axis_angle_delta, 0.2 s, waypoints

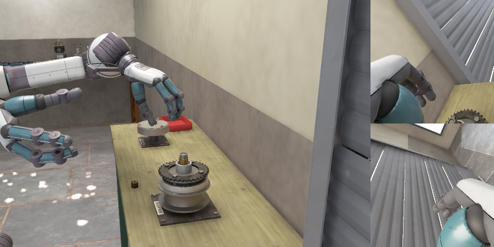R 617 -520 358, 99 -3 11, 2 -91 -41, 119, tips 21 -14 152, 30 130 154, 6 130 155. L 795 -201 263, 31 -18 -93, -72 60 -35, 60, tips 22 -18 153, 30 -98 154, 6 -98 155. Base. Camera 765 -1168 541, 9 95 -30, 100 -10 -1

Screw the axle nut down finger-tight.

right position: 0.0 0.0 0.0; rotation: 0.31 0.27 -0.91 0.1; thumb: 0.0 0.0 0.0; index: 0.0 0.0 0.0; middle: 0.0 0.0 0.0
left position: -0.6 0.3 0.6; rotation: -0.59 -0.81 -0.03 2.5; gripper: 5.9; thumb: 0.0 0.0 0.0; index: 0.0 0.0 0.0; middle: 0.0 0.0 0.0
base: 0.0 0.0 0.0
